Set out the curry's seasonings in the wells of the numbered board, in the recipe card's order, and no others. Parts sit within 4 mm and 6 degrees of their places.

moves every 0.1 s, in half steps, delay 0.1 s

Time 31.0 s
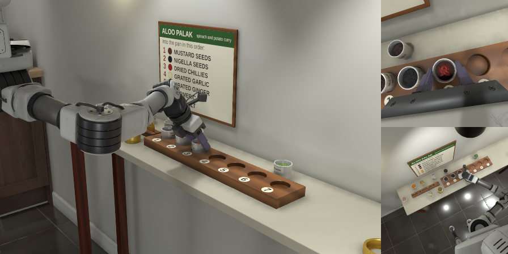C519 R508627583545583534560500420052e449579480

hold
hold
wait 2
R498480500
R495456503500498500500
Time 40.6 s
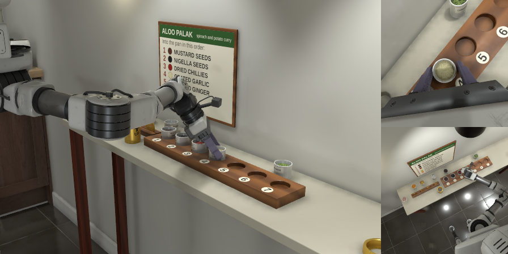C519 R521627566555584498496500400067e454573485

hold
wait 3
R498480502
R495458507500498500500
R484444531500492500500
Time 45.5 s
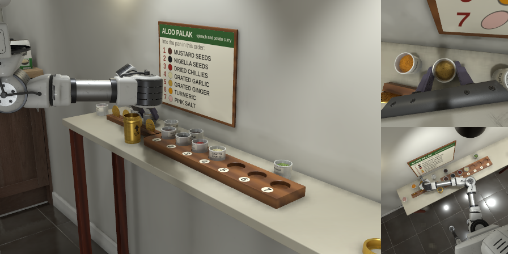C519 R464631677531582548584500446050e468576562

R500458498500500500490
R506434489500504500500
R515418476500506498500
R528422453500512500500
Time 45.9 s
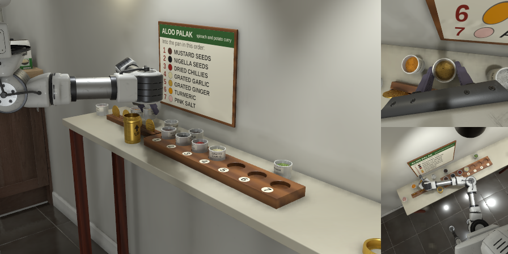C519 R464623676531582548584500445050e469572561

R540436431500518500500
R552460414500522500500
R555480407500524500500
R558494402500526500500e506490418
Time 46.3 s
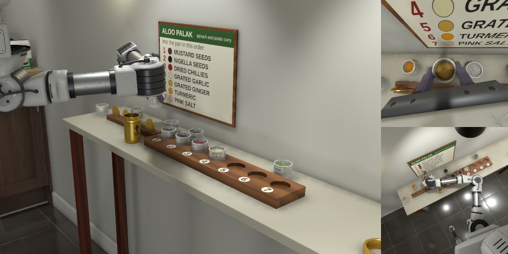C519 R471610662537582544577500436050e471565550

R558498402500526500500e502492419
R558502402500526500500e498496420
R558502402500526500500e493500421
R559500400498526500500e490496418
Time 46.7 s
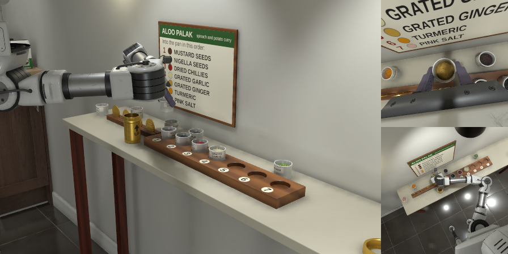C519 R483609641545581537564500423050e471564531

R557498399498526500500e487498424
R556500401500526500500e483500421
R556500401500526500500e480498427
R556500401500526500500e477500430
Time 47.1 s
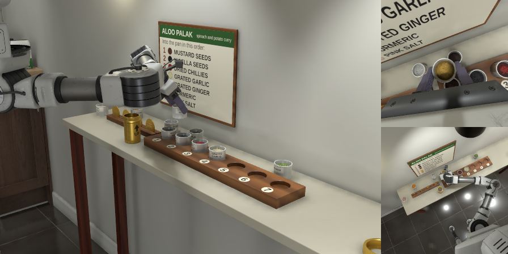C519 R495609620551581528548500412050e468564514

R556500401500526500500e475500432
R556500401500526500500e473498433
R556500401500526500500
R556500401500526500500
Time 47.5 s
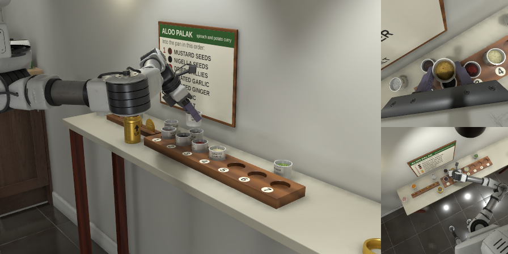C519 R506609599555582518530500405050e463564499

R557500399500526500500
R557498399498526500500
R555500401498526500500
R555502401500526500500
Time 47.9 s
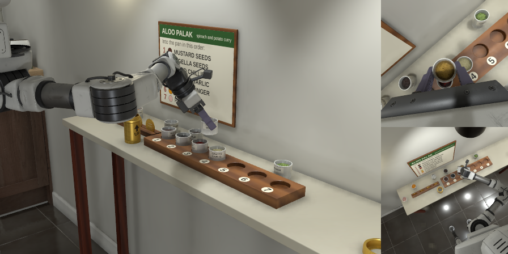C519 R517609577557582507512500401050e456564488

R555508401500526500500
R549520410500524500500
R541534427500520500500
R526540452500514500500
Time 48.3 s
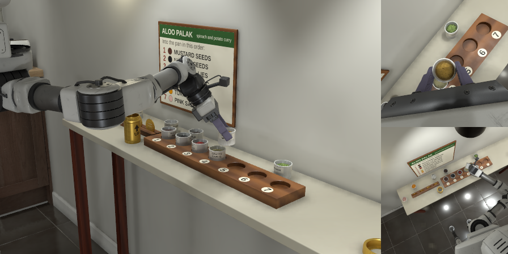C519 R528611556557582496493500400050e451566481

R513540474
R504526493
hold
hold
